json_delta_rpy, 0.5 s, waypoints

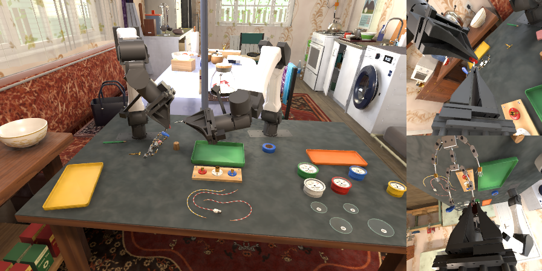R 323 -149 181, 0 65 -76, -100 5 5, 12. L 320 -82 196, -2 -98 -22, -49 20 -85, 4. Camera 1042 -73 527, -88 6 -47, 6 100 1

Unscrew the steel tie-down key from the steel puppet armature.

{"right": {"position": {"x": 34.1, "y": -17.1, "z": -10.0}, "rotation": {"roll": -3.4, "pitch": 1.7, "yaw": -19.9}, "grip": 0.03}, "left": {"position": {"x": 0.3, "y": 40.0, "z": 12.0}, "grip": 0.03}}
